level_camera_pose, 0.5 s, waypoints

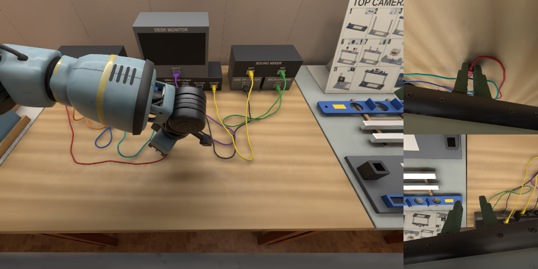R 388 202 254, -7 97 25, -97 0 -26, 32. L -120 418 284, -45 86 22, -43 1 -90, 11. Base. Head 0 53. Camera 435, 0 80 60, 100 0 0
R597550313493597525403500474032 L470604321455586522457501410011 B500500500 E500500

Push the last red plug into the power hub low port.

R597551313493597525403500474032 L468586319455586523455501411000
